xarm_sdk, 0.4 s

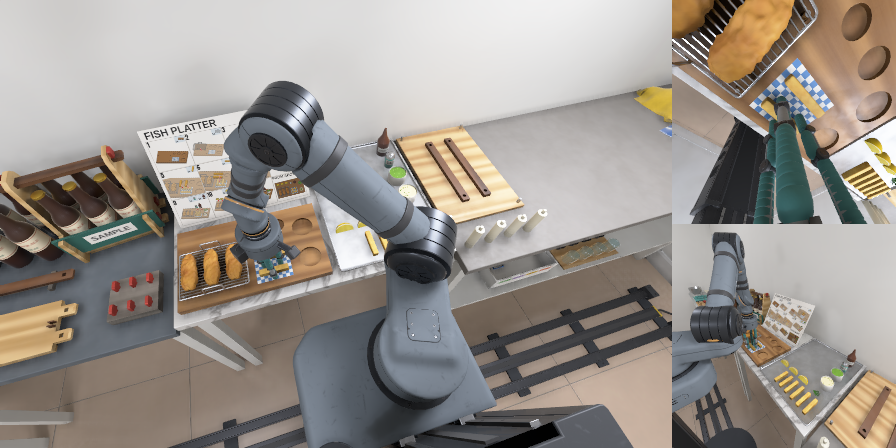R 399 220 39, 0 -1 -100, 100 0 0, 35. Base. Camera 8 150 802, 53 -15 -84, -27 -96 0
arm.set_servo_cartesian([398.9, 220.1, 39.0, -179.9, 0.4, 90.2])
arm.set_gripper_position(231)
base.move(0.0, 0.0, 0.0)

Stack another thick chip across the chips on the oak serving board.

arm.set_servo_cartesian([400.0, 208.0, 59.9, -179.9, 0.4, 87.9])
